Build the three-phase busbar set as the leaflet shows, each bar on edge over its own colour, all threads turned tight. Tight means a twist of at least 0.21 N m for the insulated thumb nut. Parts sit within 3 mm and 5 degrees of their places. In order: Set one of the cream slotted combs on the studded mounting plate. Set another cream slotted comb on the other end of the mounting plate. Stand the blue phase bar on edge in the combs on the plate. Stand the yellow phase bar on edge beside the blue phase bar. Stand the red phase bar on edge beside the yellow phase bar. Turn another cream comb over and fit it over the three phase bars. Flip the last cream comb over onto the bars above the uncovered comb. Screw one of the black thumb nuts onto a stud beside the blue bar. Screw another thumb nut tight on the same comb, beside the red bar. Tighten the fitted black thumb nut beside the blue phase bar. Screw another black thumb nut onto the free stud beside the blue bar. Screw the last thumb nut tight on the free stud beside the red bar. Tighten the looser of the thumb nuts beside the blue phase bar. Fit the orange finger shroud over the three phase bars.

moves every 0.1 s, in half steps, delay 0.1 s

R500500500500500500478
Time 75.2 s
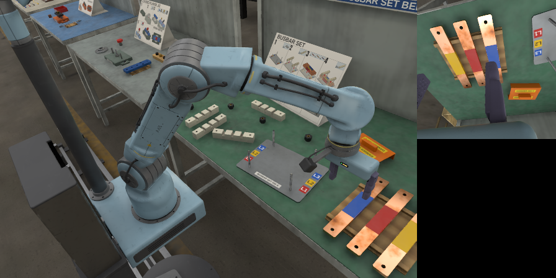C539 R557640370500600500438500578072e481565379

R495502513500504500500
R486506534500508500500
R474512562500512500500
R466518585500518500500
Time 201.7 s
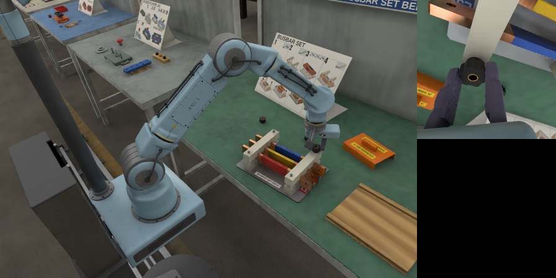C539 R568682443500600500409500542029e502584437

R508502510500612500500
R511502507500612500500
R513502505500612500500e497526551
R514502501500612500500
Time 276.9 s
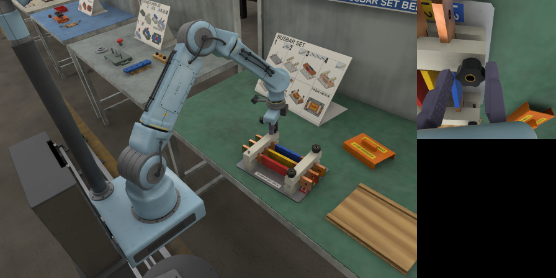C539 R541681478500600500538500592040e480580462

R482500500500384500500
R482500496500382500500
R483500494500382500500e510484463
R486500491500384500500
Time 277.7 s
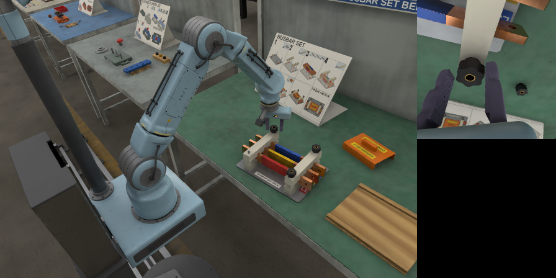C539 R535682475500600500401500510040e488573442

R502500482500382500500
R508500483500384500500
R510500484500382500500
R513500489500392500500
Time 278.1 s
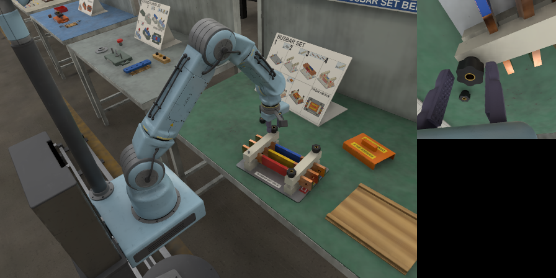C539 R536682471501600499422500438040e492573434

R512500494500410502500
R510500500500438502460
R506500501502472500500
hold
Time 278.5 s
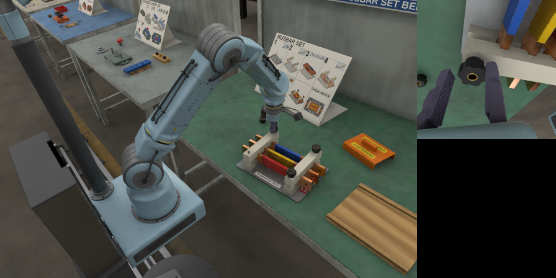C539 R538682470500600499470500405031e497576427

hold
hold
hold
R498502502500518500500
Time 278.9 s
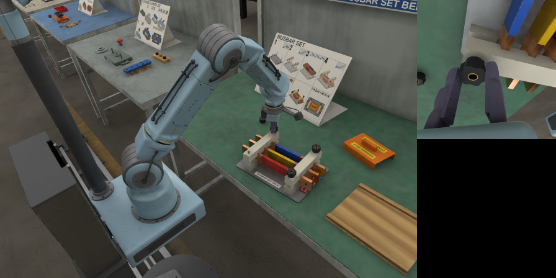C539 R538682471500600500470500405029e497575427

R495502503500548500500
R492502506500578500500
R490502508500600500500
R491502512500614500500e471492547
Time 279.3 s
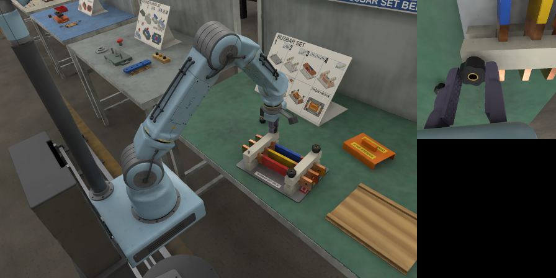C539 R537681472500600500426500433029e494574432

R495502513500618500500
R497502514500616500500
R501502515500616500500
R503502515500616500500
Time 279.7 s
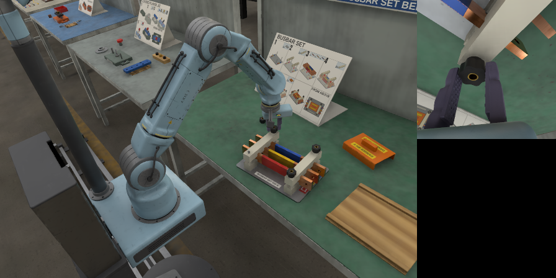C539 R536681474500600500400500504029e489573440

R505502513500616500500
R508502512500618502500
R510502509500618502500
R513502507500616502500
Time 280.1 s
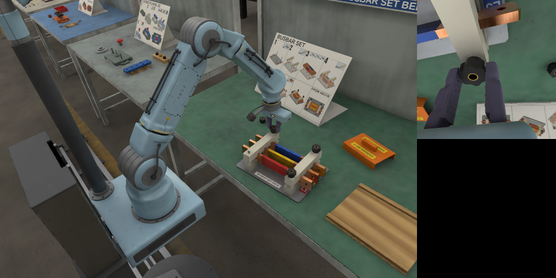C539 R538681477500600500447500585029e484575451

R514502503500620500500
R514502501500618500500
R513502497500616500500
R512502494500616500500
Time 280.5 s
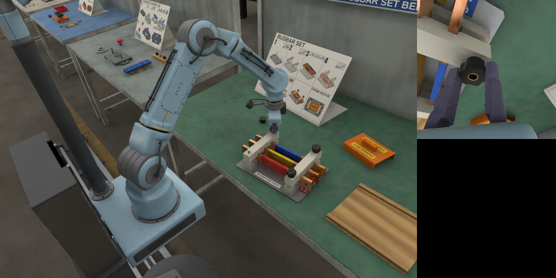C539 R541681478500600500532500595029e480579460

R510502492500618500500
R509502490500618500500e484526545
R507502487500618500500e482528545
R503502486500616500500e482528543
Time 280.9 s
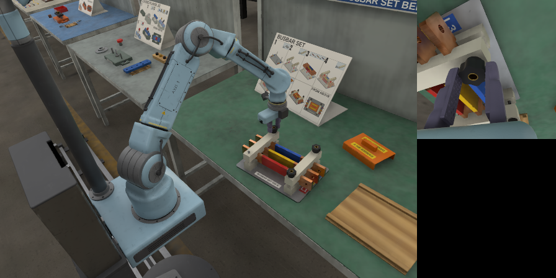C539 R543681475500600500594500535029e476584469

R499502485500618500500
R497502487500618500500
R495502487500618500500
R492502488500618500500
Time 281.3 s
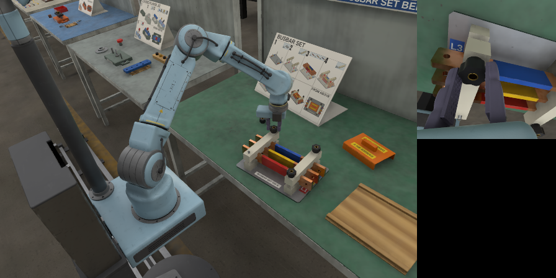C539 R543681473500600500592500460029e473589475

R490502491500616500500
R487502493500618500500
R486502497500618500500
R486502499500606500500
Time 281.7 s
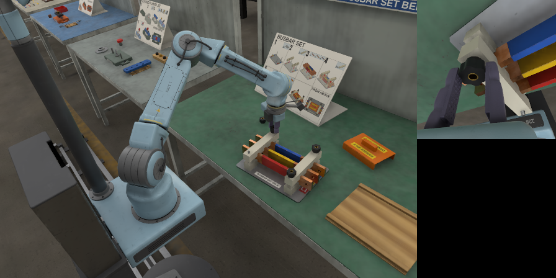C539 R540681471500600501517501401029e466599487

R489502502500590500500
R491502502500562500500
R496502501500530500500
hold
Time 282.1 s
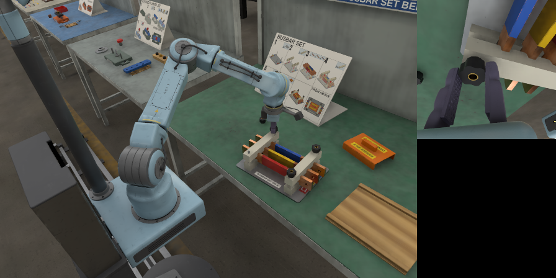C539 R538681471500600501470501405029e463605491

hold
R500502500500500500511
hold
hold
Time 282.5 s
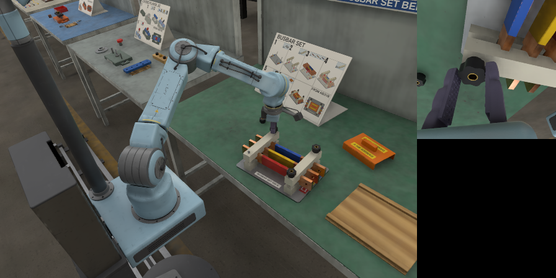C539 R538682471500600500469501405040e463606491

R500500500
R500500500500494500500
R503500497500468500500
R508500494500436500500
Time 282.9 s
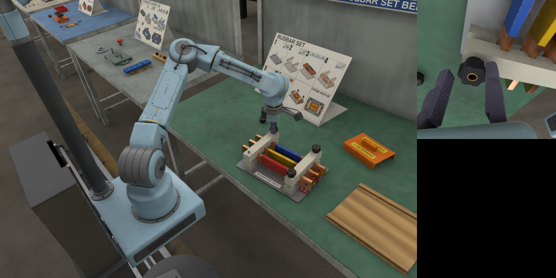C539 R538682471500600500479500402040e464604490

R513500495500410500500
R516498500500392500500
R517498506500384500500
R516500510500384500500
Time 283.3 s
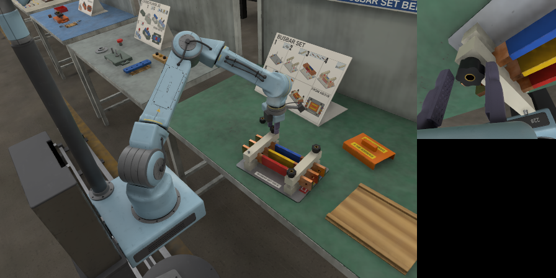C539 R541682470500600500542500409040e468597485

R513500513500382500500
R509498514500384500500
R507498516500382500500
R504500517500384500500
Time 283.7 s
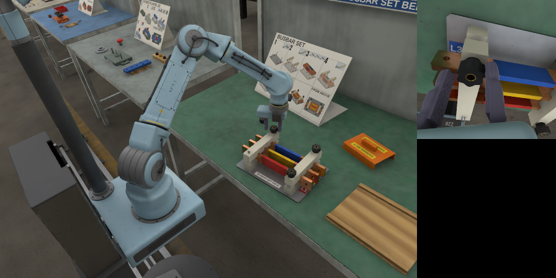C539 R544682474501600500599500486040e475587473

R498502518500384502500
R494500517500382502500e513480468
R490498516500382500500
R487500513500382500500
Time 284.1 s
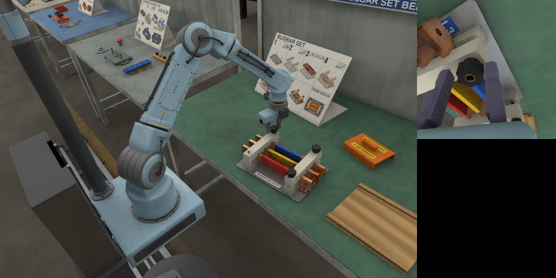C539 R543682477500600500574500567040e478582466

R486500509500382500500
R485500505500384500500
R483500502500386500500
R482500500500386500500
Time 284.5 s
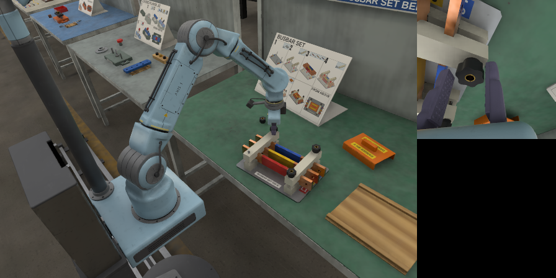C539 R540682479500600500506500600040e481579459

R482500496500384500500
R483500492500384500500
R487500487500382500500
R489500485500382500500
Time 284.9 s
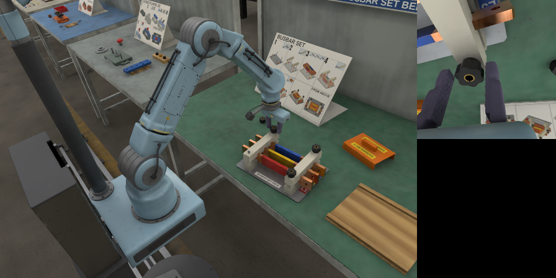C539 R536682477500600500420500560040e485574447

R493498484500384500500
R498500483500382500500
R502502482500382500500
R504500482500382500500
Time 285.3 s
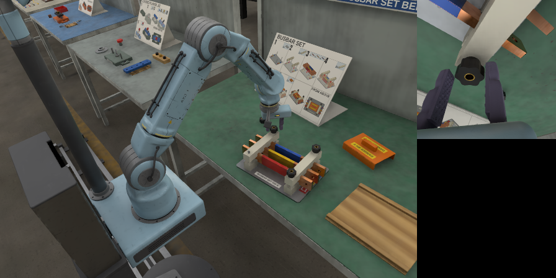C539 R535682474500600500401500487040e489573440

R507500485500384500500
R511500486500386500500e523506464
R512500491500400502500
R511500498500420500460
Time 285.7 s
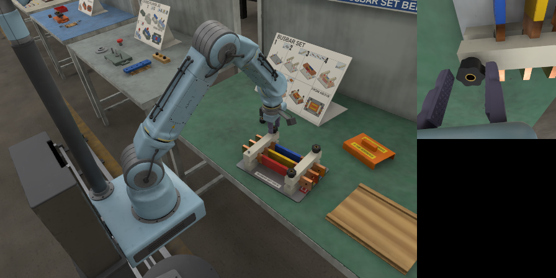C539 R537682471500600499444500417040e494574431

R508500502500454500500
hold
hold
hold
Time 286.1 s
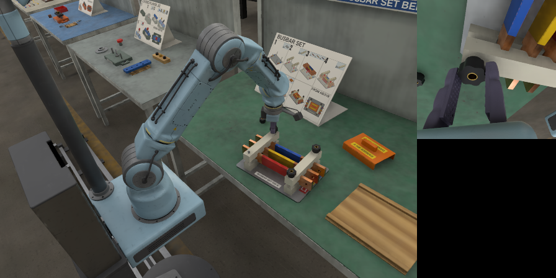C539 R538682471500600499470499405029e497575428

hold
R500500500500504500500
R498500502500530500500
R495500505500560500500
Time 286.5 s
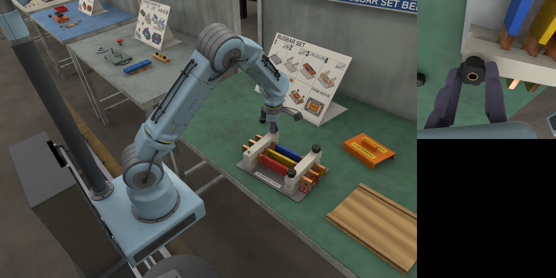C539 R538682471500600499461499408029e496575429

R492502506500586500500
R491502510500604500500
R493502511500612500500
R495502513500612500500
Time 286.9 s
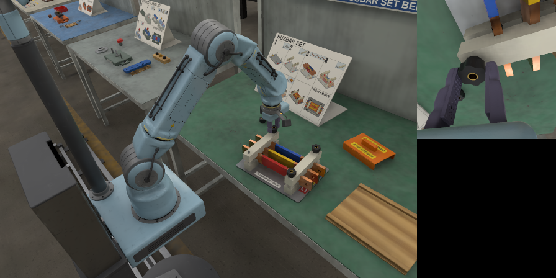C539 R536682473500600500410500456029e492574436

R499500514500612500500
R501500513500612500500
R503502513500612500500
R506502512498610500500
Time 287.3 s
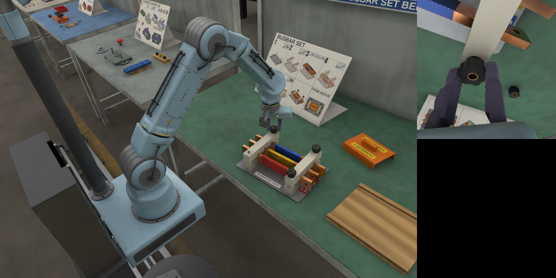C539 R536682476500600500407500538029e487574444

R508502510498612500500
R510502509500612500500
R511502507500610500500
R512502503500610500500
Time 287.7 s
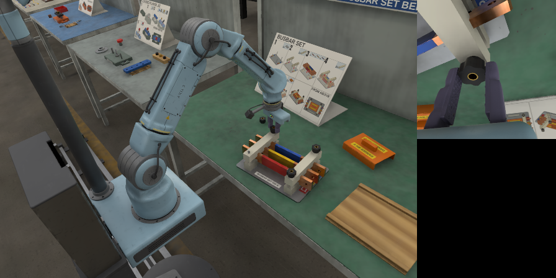C539 R538682478500600500466500594029e483576453

R512502501500612500500
R513502499500612500500e482520545
R511502496500610500500
R510502494500610500500
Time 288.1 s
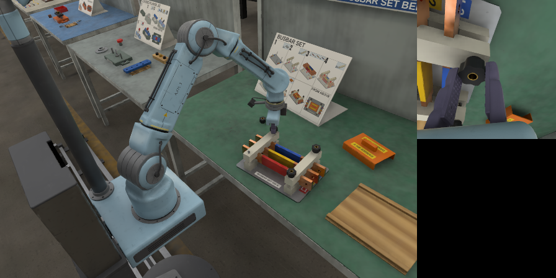C539 R541682477500600500547500589029e479580462

R508502492500612500500
R507502489500612500500
R503502488500612500500
R501502488500612500500
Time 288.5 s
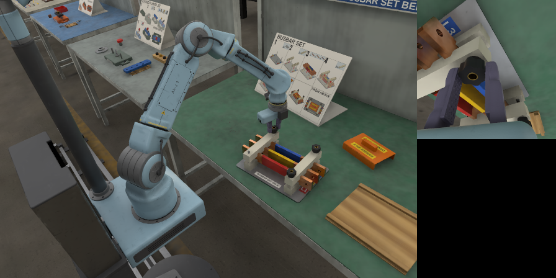C539 R543682475500600500594500535029e477584468

R498502489500612500500
R496502489500610500500
R494502490500610500500
R492502492500610500500
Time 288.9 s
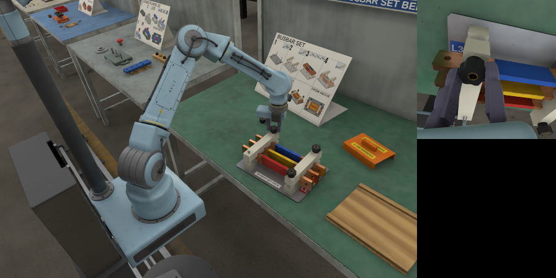C539 R542682472500600500583500444029e472591478

R491500494500594500500
R493500496500576500500
R496500499500544500500
hold
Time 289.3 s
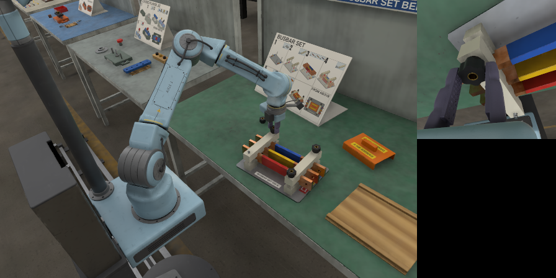C539 R541682471500600500543500410029e469595483

hold
R502500502500500500513
hold
R502500500
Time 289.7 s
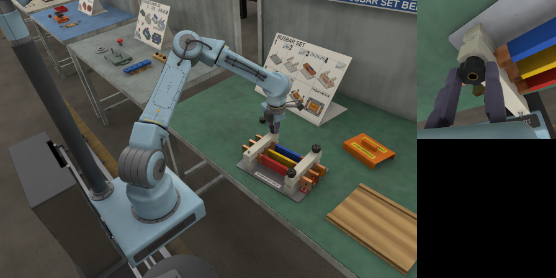C539 R541682471500600500540500409035e468596484

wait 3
R500502498
R501498496
R501480496
R501462504500496500506
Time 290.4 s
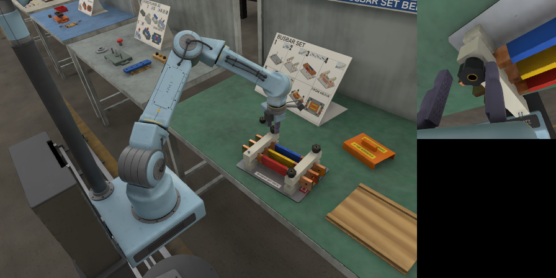C539 R541681471500600500541500409042e468595483

R500460527500482500500
R499472551500468500500
R499490576500458500500
R500504592500448500500
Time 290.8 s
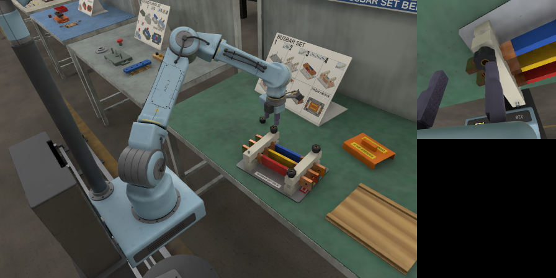C539 R541674478500600500555500416048e465592482

R498522598500444500500
R499534594500446500500
R498546590500448500500
R499556586500450500500
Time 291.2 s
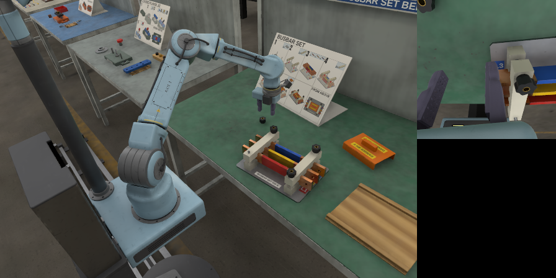C539 R540679499500600500583500445048e466599486

R498558580502454500500
R500556574502458500500
R500550553500470500500
R499540533500480500500
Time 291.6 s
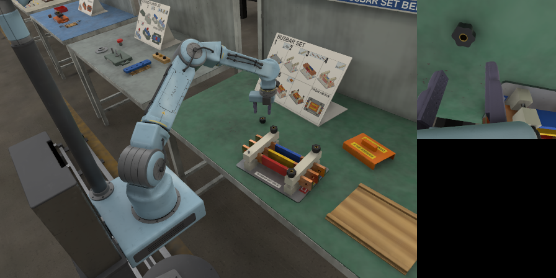C539 R540691515500600500597500475048e470609490

R499522514
hold
hold
hold
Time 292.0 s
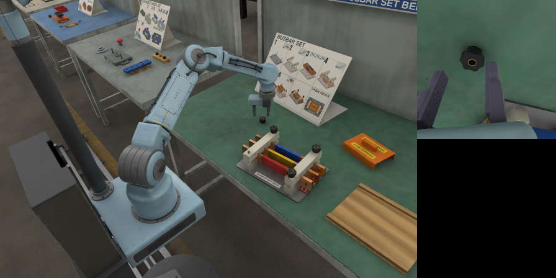C539 R539696518500600500598500481048e471611491

hold
R500516498e499512506
R498532498e498520510
R498536500
R498526500
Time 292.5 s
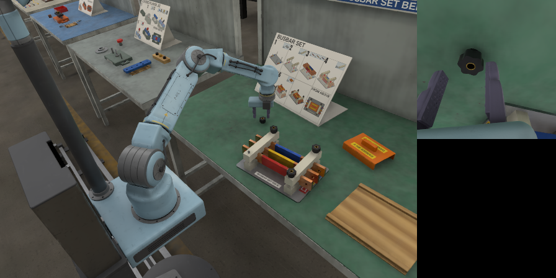C539 R539700518500600500598500481048e471614492

R498514500
hold
hold
R500500500500498498460
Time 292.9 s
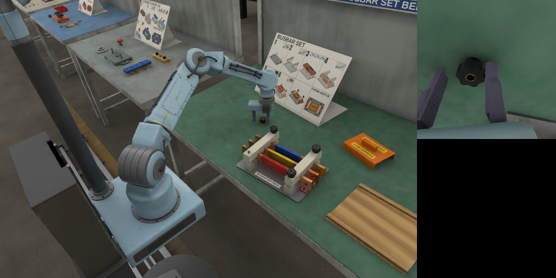C539 R539702518500600500598500481048e471615493

R498500500500498498460
R498500500500500500460
R500500500500502500466
hold
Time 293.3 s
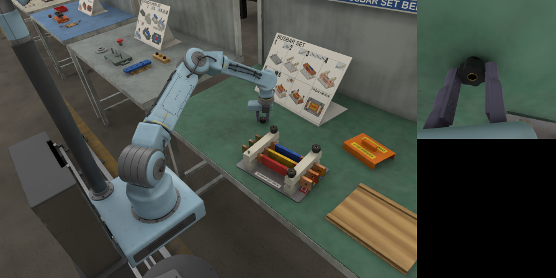C539 R539702518501600500598499481029e470615493

R500500500500500500500
hold
hold
R498478498500494500500
R496456491500484500500
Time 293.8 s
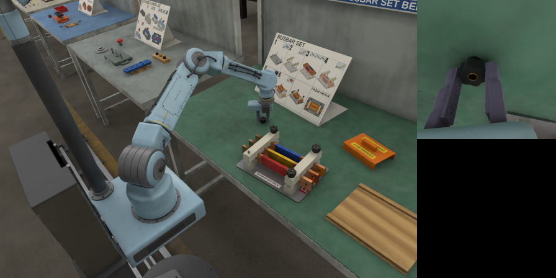C539 R539702518501600500598499482029e470614492

R490448479500462500500
R487454468500440500500
R485458458500424502500
R482456453498416502500
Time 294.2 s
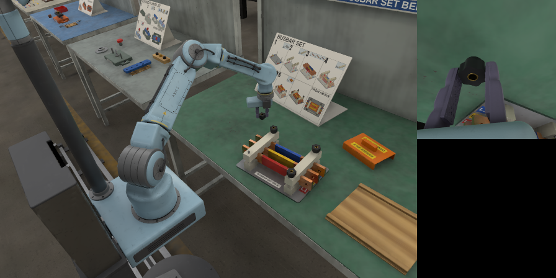C539 R537692513501600501599499515029e469600486

R480458452498414500500
R480458454500414500500
R482458453500414500500
R482458453500412500500
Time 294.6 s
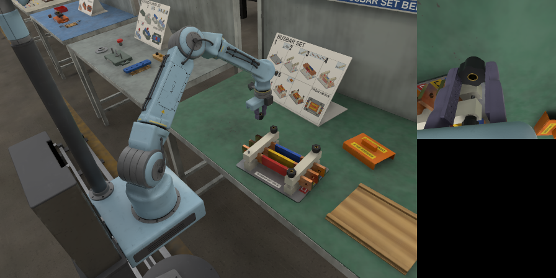C539 R533684503501600501575499566029e470589477

R480458452498412500500
R480462452498414500500
R480470452498414500500
R482476453500414500500
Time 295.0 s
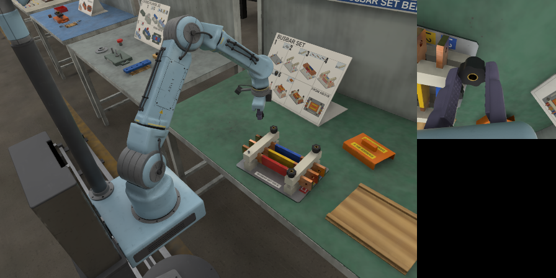C539 R529674492501600500510500599029e470573460

R482486455500414502500
R482492453500412500500
R482498453500414500500
R480500452498414500500
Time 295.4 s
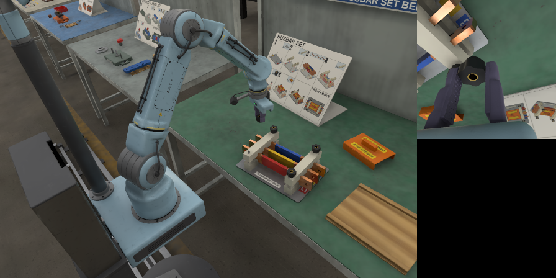C539 R525672481500600501448500585029e472567448

R480502452498414500500
R482500453500414500500
R482502453500412500500
R480504452500412500500e499486459
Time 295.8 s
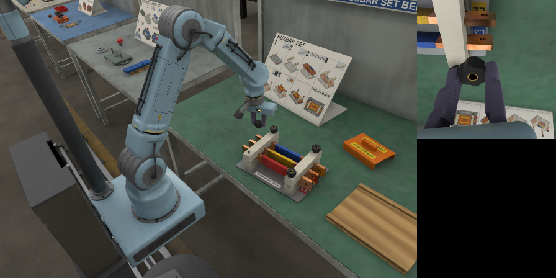C539 R521672471500600500407500536029e474563438

R480504452500414500500
R480504452500414500500
R482504453500414500500
R480504452500412500500
